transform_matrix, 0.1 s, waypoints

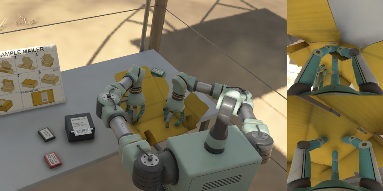R 540 -139 20, -10 12 -99, -98 -21 8, 47, tips 0 -32 147, 27 16 146, -27 15 147. L 569 43 62, -18 -4 -98, 77 61 -17, 0, tips 0 7 146, 5 -3 146, -9 -5 146. Base. Camera -678 631 1291, 71 -35 -62, -35 -93 12
right matrix: 0.197 -0.975 -0.102 0.540 -0.970 -0.209 0.123 -0.139 -0.141 0.075 -0.987 0.020; gripper: 0.047; thumb: 0.000 -0.032 0.147; index: 0.027 0.016 0.146; middle: -0.027 0.015 0.147
left matrix: -0.610 0.771 -0.182 0.569 0.788 0.614 -0.039 0.043 0.081 -0.167 -0.983 0.062; gripper: 0.000; thumb: 0.000 0.007 0.146; index: 0.005 -0.003 0.146; middle: -0.009 -0.005 0.146
base: 0.000 0.000 0.000

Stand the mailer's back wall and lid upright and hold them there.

right matrix: 0.203 -0.973 -0.113 0.538 -0.965 -0.218 0.145 -0.140 -0.165 0.080 -0.983 0.008; gripper: 0.061; index: 0.049 0.018 0.149; middle: -0.028 0.016 0.146
left matrix: -0.699 0.705 -0.118 0.550 0.712 0.701 -0.026 0.032 0.064 -0.102 -0.993 0.052; gripper: 0.022; thumb: 0.000 -0.013 0.133; index: -0.020 0.012 0.125; middle: 0.018 0.010 0.126
